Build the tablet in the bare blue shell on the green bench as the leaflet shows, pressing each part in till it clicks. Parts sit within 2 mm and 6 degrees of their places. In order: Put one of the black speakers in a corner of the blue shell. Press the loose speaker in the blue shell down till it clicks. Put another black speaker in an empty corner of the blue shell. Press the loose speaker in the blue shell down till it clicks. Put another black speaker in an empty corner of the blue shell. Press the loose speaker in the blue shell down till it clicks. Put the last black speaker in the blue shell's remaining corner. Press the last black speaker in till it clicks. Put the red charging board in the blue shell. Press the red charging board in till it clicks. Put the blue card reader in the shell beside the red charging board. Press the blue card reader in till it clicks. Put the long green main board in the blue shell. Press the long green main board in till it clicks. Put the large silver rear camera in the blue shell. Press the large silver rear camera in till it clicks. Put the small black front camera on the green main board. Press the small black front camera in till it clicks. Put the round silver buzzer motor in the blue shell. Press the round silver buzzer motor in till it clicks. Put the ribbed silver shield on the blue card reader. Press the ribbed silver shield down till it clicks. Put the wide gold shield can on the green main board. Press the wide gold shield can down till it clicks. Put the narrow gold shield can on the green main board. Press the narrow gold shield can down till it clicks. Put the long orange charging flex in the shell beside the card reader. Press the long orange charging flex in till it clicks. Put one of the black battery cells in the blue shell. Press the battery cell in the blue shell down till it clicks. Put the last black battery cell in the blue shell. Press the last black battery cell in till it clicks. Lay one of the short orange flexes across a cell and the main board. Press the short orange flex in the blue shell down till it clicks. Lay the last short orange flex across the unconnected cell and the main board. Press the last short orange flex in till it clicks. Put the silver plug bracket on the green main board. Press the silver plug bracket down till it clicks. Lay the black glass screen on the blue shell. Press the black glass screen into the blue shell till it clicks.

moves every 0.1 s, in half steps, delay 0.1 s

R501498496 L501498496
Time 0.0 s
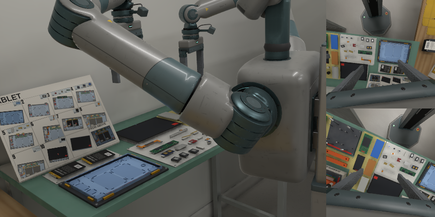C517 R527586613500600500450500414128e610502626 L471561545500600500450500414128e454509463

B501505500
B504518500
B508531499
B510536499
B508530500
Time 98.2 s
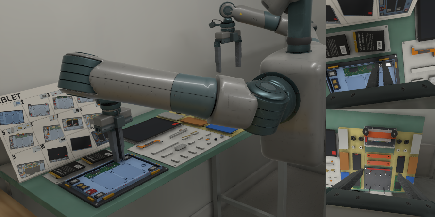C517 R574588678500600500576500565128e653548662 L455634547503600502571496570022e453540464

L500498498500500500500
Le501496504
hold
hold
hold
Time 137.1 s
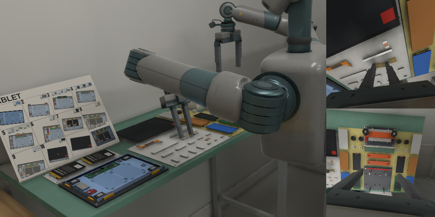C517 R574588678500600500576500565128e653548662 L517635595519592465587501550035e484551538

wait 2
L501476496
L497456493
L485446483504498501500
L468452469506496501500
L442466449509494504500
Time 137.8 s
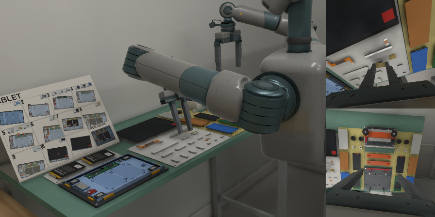C517 R574588679500600500576500565128e653548662 L515629593519593467586501551035e481546535

L421482432511492504500e437466415
L405492418511490504500
L397496410511490506500
L394498405513490507500
L392498405513490507500
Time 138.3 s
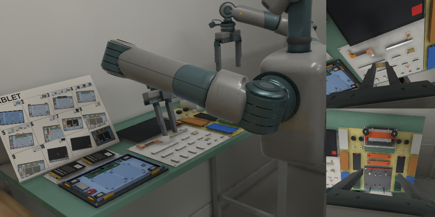C517 R574588678500600500576500565128e653548662 L496627578517596476583499556035e467540514

L392498405513490507500
L390498405511490506500
L390498405510490508500
L390498405512490509500e466494374
L392498405512490509500
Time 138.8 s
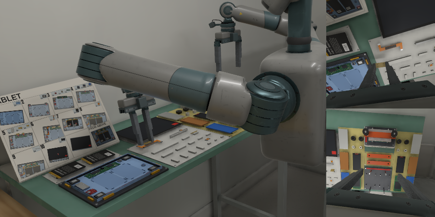C517 R574588678500600500576500565128e653548662 L474627559513598485579498562035e457538487

L392498405512490509500
L390498405510490508500
L392498405510490508500
L395500408510490508500
L401502411512490509500e498512395
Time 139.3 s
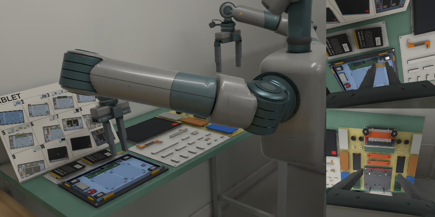C517 R574588678500600500576500565128e653548662 L450626539508600495574497567035e453540462

L413512422512492511500
L428522435510492510500
L449526454509492508500
L467524470505494505500
L481516482
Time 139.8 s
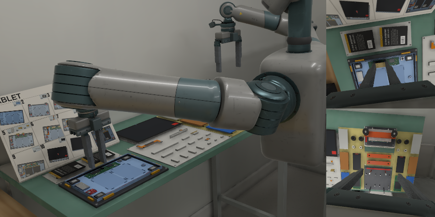C517 R574588678500600500576500565128e653548662 L438631529503600502570496571035e453543447

hold
L499502496502500502500
hold
hold
hold
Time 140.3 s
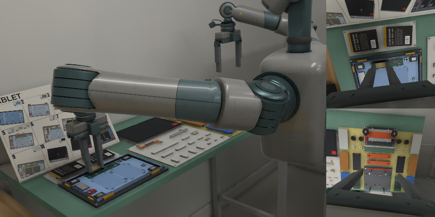C517 R574588678500600500576500565128e653548662 L437631528502600502570497571035e454544445

hold
hold
hold
L502498500
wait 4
L500508498
L500514498
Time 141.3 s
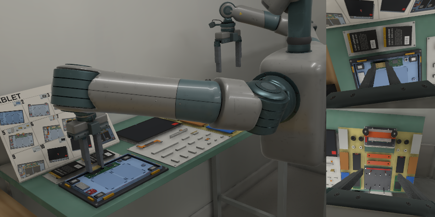C517 R574588678500600500576500565128e653548662 L437631528502600502570497571035e453544446

L500516498
L500510498
L500504498
L500502498500500500510
L500500498500500500506
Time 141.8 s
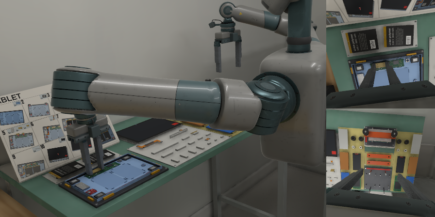C517 R574588678500600500576500565128e653548662 L437634528502600502570497571038e453545446

hold
hold
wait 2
L500490500498500502500
L498484500495500505460
L498484500
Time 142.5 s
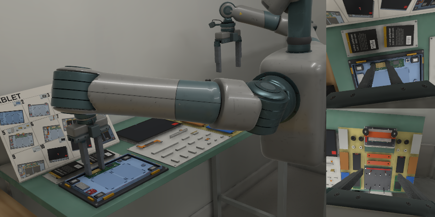C517 R574588678500600500576500565128e653548662 L437633529502600501570498571041e453544447

hold
hold
hold
hold
hold
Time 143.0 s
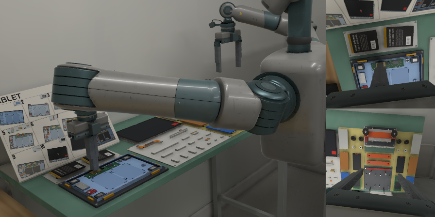C517 R574588678500600500576500565128e653548662 L437632529500600500570500571000e453543448

L502504498
L502512498
L502522498
L500528498
L500522498
L500522498
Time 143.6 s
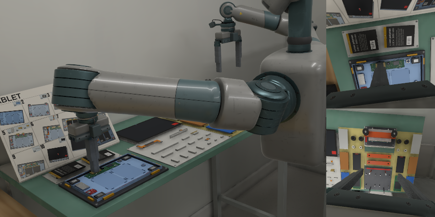C517 R574588678500600500576500565128e653548662 L437634529500600500570500571000e453545448

hold
hold
L502492498
L506466501500500498536e505478503
L516450512498500498500e505472513
L532444523497500497500e504470528
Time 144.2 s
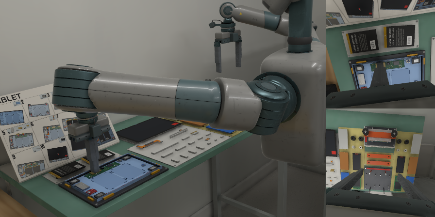C517 R573589679500600500576500565128e653548662 L437633529501600500570500571025e453542449

L559460541493500494500e500478555
L577480560491500492500e499482580
L594492576490500490500e501484600
L605498584490500490500e504488613
L614498590490500490500e509490619
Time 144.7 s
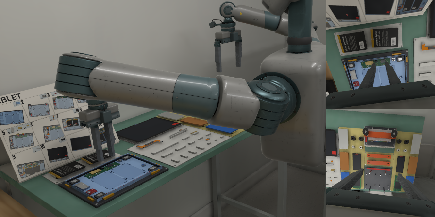C517 R574588678500600500576500565128e653548662 L452627542506600494570501571036e454538463

L618498591490500488500e514494626
L617498593490500488500
L615498592490500488500
L615500592492500490500
L616500590492500490500
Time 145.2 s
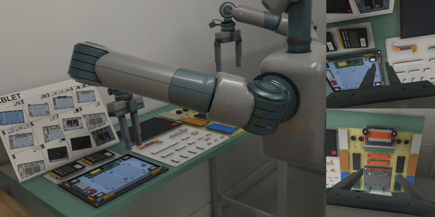C517 R574588679500600500576500565128e653548662 L473626559513598487570500571036e458537488

L616498590492500490500
L616498590490500490500
L617498593490500490500
L617500593490500490500e563520626
L617498593492502488500e568522621
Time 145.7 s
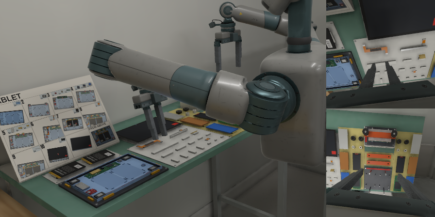C517 R574588679500600500576500565128e653548662 L498626580520596479571501571036e467540513

L616500590492500488500
L609498585492500490500
L600500579492500490500
L586504568492500490500
L570510554492500490500
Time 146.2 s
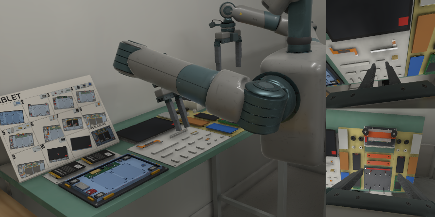C517 R574588679500600500576500565128e653548662 L517627596526593473571500571036e481545535

L551514538493500492500
L534516524495500495500
L518510512
hold
hold
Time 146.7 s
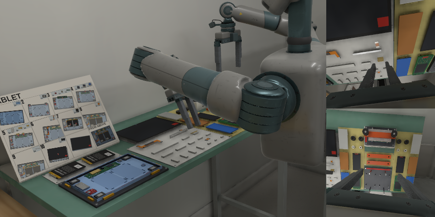C517 R574588679500600500576500565128e653548662 L526629603530590469571501570036e488550542

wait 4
L501498496
L500500498
L496512501
L493522505
L493528505
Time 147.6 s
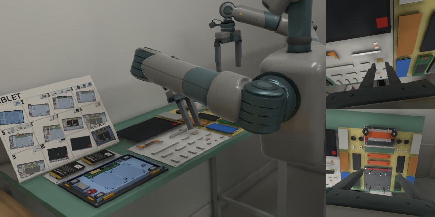C517 R574588678500600500576500565128e653548662 L526631604530590469571500570036e488552542

L495524503
L498518500
L500510498
hold
hold
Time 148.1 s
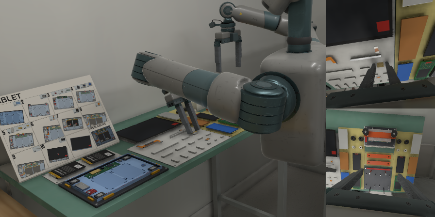C517 R574588678500600500576500565128e653548662 L525635604530590469571500571036e489554543

L501500496500500500476
hold
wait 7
L501496496
hold
hold
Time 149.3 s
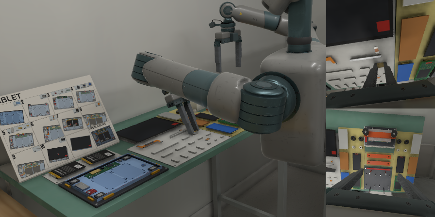C517 R574588678500600500576500565128e653548662 L525635604530590469571500570023e488554543

hold
L499478496
L495458493
L481448482503500503500
L463452463505500505500
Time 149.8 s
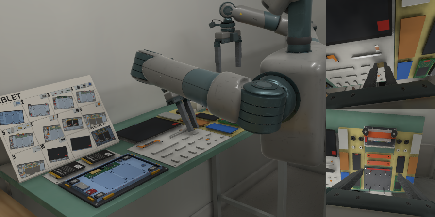C517 R574588679500600500576500565128e653548662 L524630604530591470571500570023e488551542

L433468441509500508500
L409482421510500510500
L391492407512500513500
L387496400512500513500e422466389
L385498399510500512500e430466387
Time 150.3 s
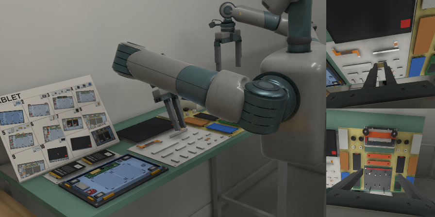C517 R574588678500600500576500565128e653548662 L507627589523594476571500571023e473543524

L387498400510500512500
L385498399510500512500
L385498399512500513500
L383498397511500515500
L385498397511500515500
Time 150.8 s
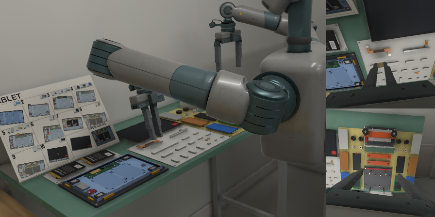C517 R574588678500600500576500565128e653548662 L481627567513598485571501571023e461537498

L385498399511500515500
L385498399509500514500e473494380
L385498399509500514500e479496381
L388500402511500515500e483502382
L400510413512500513500e486510393
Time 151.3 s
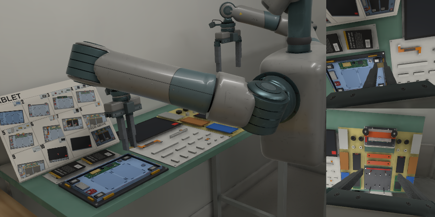C517 R574588678500600500576500565128e653548662 L460627549505600492570503571023e455536473

L418520427512500513500
L442526447508500510500
L462524465504500509500
L479516481
hold
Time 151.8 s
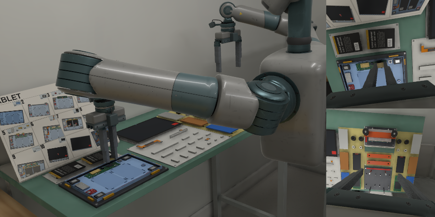C517 R574588678500600500576500565128e653548662 L448631539498600497570503571023e454539460

L497502493502500502500
hold
hold
hold
hold
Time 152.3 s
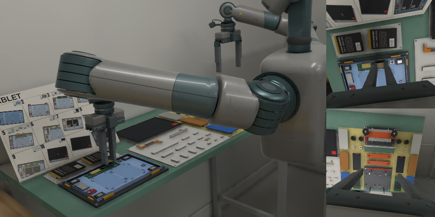C517 R574588678500600500576500565128e653548662 L447631539497600497570504571023e453539459

hold
hold
L500500500
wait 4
L500508498
L500516498
L500518498
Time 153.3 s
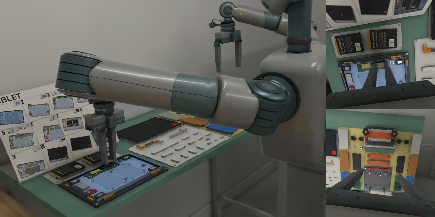C517 R574588678500600500576500565128e653548662 L447632539497600497570504571023e453540459

L500512498
hold
L502502498500500500510
L502500498500500500506
hold
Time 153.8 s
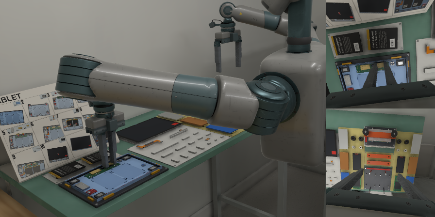C517 R574588678500600500576500565128e653548662 L447634539497600497570504571033e453541460

hold
hold
hold
L500490498503500497500
L498482498505500495471
L498482498505500495500
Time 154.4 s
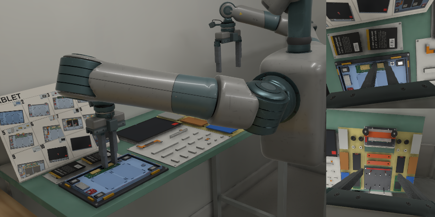C517 R574588679500600500576500565128e653548662 L447634539498600498570503571029e453541459

L498488498505500497500
hold
L500498498
L500506498
L500514498
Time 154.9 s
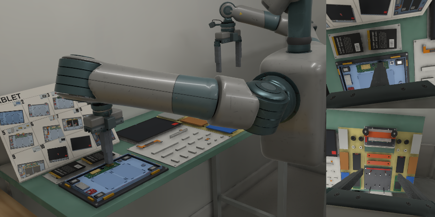C517 R574588678500600500576500565128e653548662 L447632539500600500570500571000e453541457

L500524498
L500528498
L500524498
hold
hold
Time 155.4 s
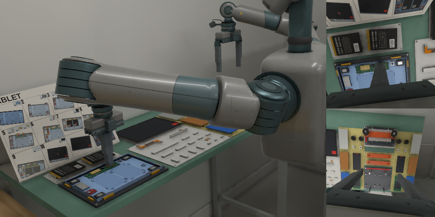C517 R574588678500600500576500565128e653548662 L447634539499600501570500571000e453542458

hold
hold
L501520496
L503504497
L502478498
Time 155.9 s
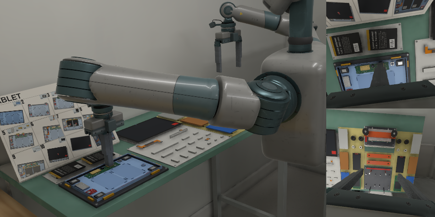C517 R574588678500600500576500565128e653548662 L447634539499600500570500571000e453542458

L509458506500510498524
L519446518500526500500e506472518
L533452536500546500500e507474536
L546472553500564500500
L553486567500574500500
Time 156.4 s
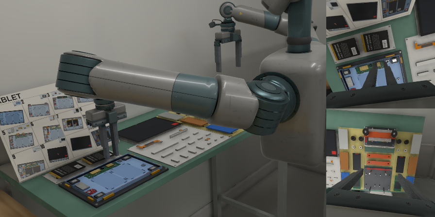C517 R574588678500600500576500565128e653548662 L451627544500600500583500555024e454538462

L558496574500578500500
L561498577500580500500
L561498577500580500500
L564498575502580500500
L562498575502580500500e513508583
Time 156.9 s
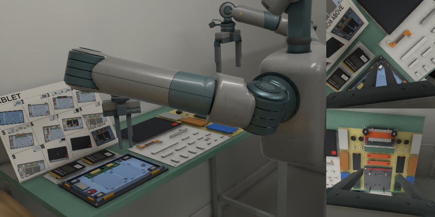C517 R574588678500600500576500565128e653548662 L463626560500600500600500503024e455539478

L562500575502580498500e515508583
L561498577500580498500
L558502572500580500500
L552508564500578500500
L542512550502570500500
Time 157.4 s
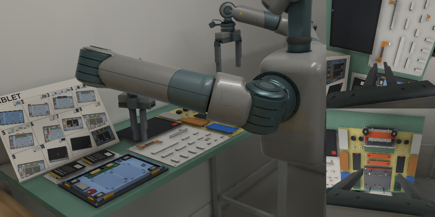C517 R574588679500600500576500565128e653548662 L475627575500600499586500449024e458541494

L530516533502554500500
L518512520502536500500
hold
hold
hold
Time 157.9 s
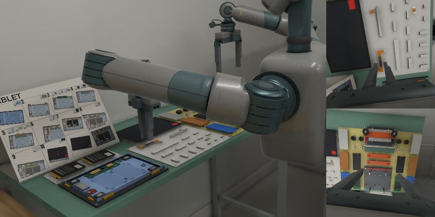C517 R574588678500600500576500565128e653548662 L479629580500600500570500429024e459544499

hold
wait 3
L506512501
L509524506
L509528506
L505524503
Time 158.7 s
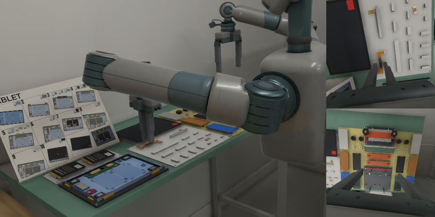C517 R574588679500600500576500565128e653548662 L480633581500600500570500429024e459546501

L504518499
hold
hold
L500500498
L500500498500502500476
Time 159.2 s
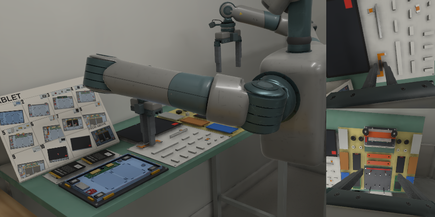C517 R574588678500600500576500565128e653548662 L480635581500600500570500429024e459547501

hold
hold
hold
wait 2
L499478496
L498458491500496500500
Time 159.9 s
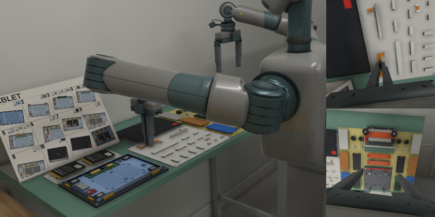C517 R574588678500600500576500565128e653548662 L480635581500600500570500428011e459547501

L487448475500484500500
L475452454500468500500e492466453
L457468425500452500500e482472424
L441482401502440500500e476478401
L435494386500432500500e474486384
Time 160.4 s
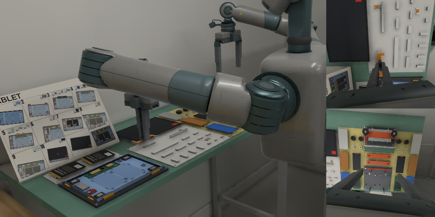C517 R574588679500600500576500565128e653548662 L474627572499600500584501446011e457541490

L430498379500430500500
L430498377500430500500
L430498377500430502500
L430498377500430502500
L428498376498430502500e500496385
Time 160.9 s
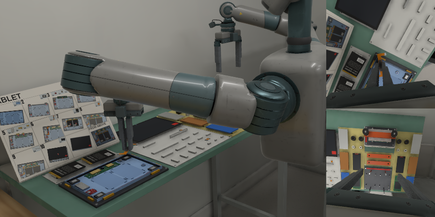C517 R574588678500600500576500565128e653548662 L460627548499600501600502492011e453540464

L429498374498430502500
L428500376498428502500
L430500377500428502500
L432502379500430502500
L438510390500432502500
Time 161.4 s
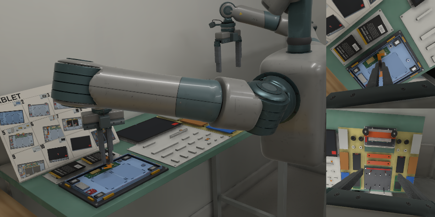C517 R574588678500600500576500565128e653548662 L445627523498600500591502541011e455541440

L447520405498434502500e513514431
L460526430498446502500
L473524453498460502500
L486518472498476502500
hold
